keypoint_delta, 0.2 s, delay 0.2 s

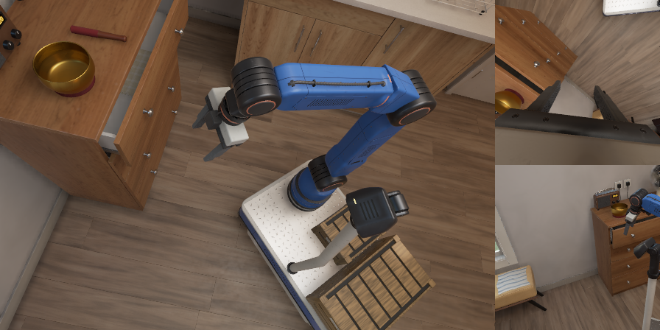R -14 720 365, -35 93 3, 37 17 -91, 84. Camera 1798, 13 91 38, 99 -14 0

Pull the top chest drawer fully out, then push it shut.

R469563580517504510481495498
